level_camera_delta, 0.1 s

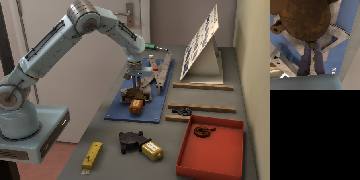R -24 674 1367, 0 100 0, -99 0 15, 9. Base. Camera 727, -2 46 89, 100 4 0

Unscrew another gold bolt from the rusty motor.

R499500498500447500491
